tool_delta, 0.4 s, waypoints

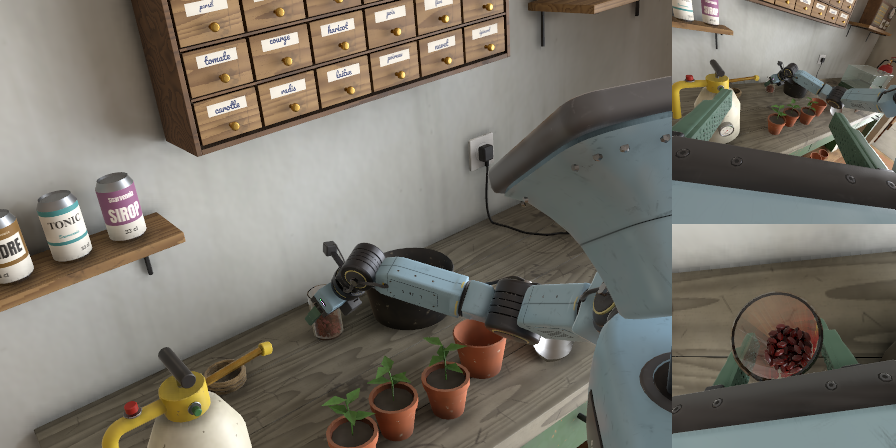R -133 780 1259, -48 72 49, 71 -1 70, 63. L -118 472 485, 3 7 100, 100 1 -3, 110. Camera 835, -6 42 91, 99 13 0

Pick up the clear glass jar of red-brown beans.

R488523345500500500489 L500500500
